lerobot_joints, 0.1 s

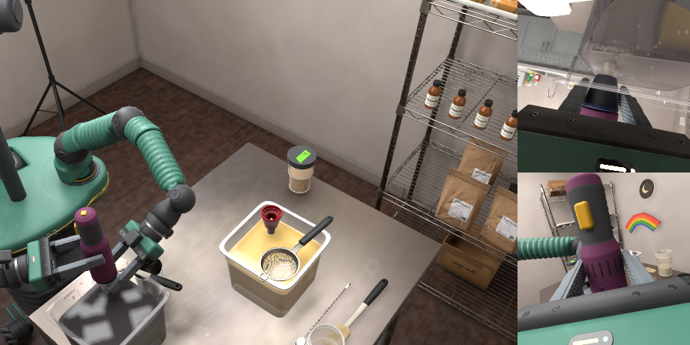R joints 20 23 18 101 99 72 -127, 593 0 1255, 40 91 6, 92 -40 0, 61. L joints 27 49 47 64 29 74 86, 594 2 1133, -4 -88 -48, 100 -5 0, 51. Torso joints 605. Base. Camera 1385 -259 2210, -52 50 -69, 69 72 1
{"right_j1.pos": 20.1, "right_j2.pos": 22.6, "right_j3.pos": 18.0, "right_j4.pos": 101.3, "right_j5.pos": 98.8, "right_j6.pos": 71.6, "right_j7.pos": -126.6, "right_grip.pos": 55, "left_j1.pos": 27.3, "left_j2.pos": 49.4, "left_j3.pos": 46.8, "left_j4.pos": 64.2, "left_j5.pos": 28.9, "left_j6.pos": 74.4, "left_j7.pos": 85.9, "left_grip.pos": 46, "t1.pos": 605.3, "forward.pos": 0.0, "left.pos": 0.0, "turn_left.pos": 0.0}

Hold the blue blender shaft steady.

{"right_j1.pos": 20.1, "right_j2.pos": 22.1, "right_j3.pos": 18.0, "right_j4.pos": 101.2, "right_j5.pos": 98.6, "right_j6.pos": 71.4, "right_j7.pos": -125.7, "right_grip.pos": 46, "left_j1.pos": 27.5, "left_j2.pos": 49.0, "left_j3.pos": 46.9, "left_j4.pos": 64.5, "left_j5.pos": 29.2, "left_j6.pos": 74.4, "left_j7.pos": 85.8, "left_grip.pos": 37, "t1.pos": 605.4, "forward.pos": 0.0, "left.pos": -0.2, "turn_left.pos": 0.0}
